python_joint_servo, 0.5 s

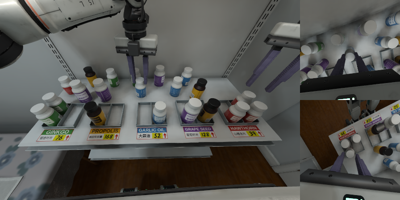R joints 120 69 -95 93 109 -115 -115, 396 -398 128, -10 7 -99, 59 81 0, 45. L joints 107 9 -90 70 -75 98 -130, 500 19 89, 0 0 -100, -21 -98 0, 38. Torso joints 343. Base. Head -3 48. Camera 149 -5 350, 67 -4 -74, -6 -100 0
right.servo_j([2.088, 1.197, -1.664, 1.625, 1.910, -2.003, -2.003])
right.gripper.move(0.045)
left.servo_j([1.873, 0.162, -1.571, 1.228, -1.302, 1.717, -2.265])
left.gripper.move(0.038)
torso.move(0.343)
base.move(0.000, 0.000, 0.000)
head.move(-0.056, 0.838)

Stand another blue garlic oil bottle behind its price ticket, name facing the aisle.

left.servo_j([1.888, 0.155, -1.563, 1.211, -1.294, 1.735, -2.271])
left.gripper.move(0.025)
head.move(-0.058, 0.837)
